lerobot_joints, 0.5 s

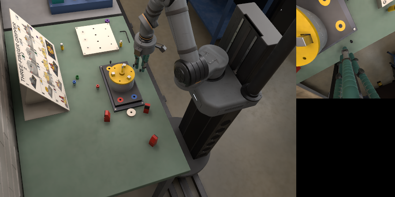R joints -25 103 37 127 -4 19 -95, 269 -225 41, 0 0 -100, 20 -98 0, 25. Torso joints 803. Base. Camera 679 626 1138, -28 -49 -82, -93 33 12
{"j1.pos": -25.5, "j2.pos": 103.0, "j3.pos": 36.8, "j4.pos": 126.6, "j5.pos": -3.8, "j6.pos": 19.1, "j7.pos": -94.7, "grip.pos": 20, "t1.pos": 803.2, "forward.pos": 0.0, "left.pos": 0.0, "turn_left.pos": 0.0}

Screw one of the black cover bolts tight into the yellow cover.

{"j1.pos": -25.9, "j2.pos": 103.1, "j3.pos": 38.1, "j4.pos": 126.6, "j5.pos": -3.7, "j6.pos": 17.6, "j7.pos": -93.7, "grip.pos": 20, "t1.pos": 803.2, "forward.pos": 0.0, "left.pos": 0.0, "turn_left.pos": 0.0}
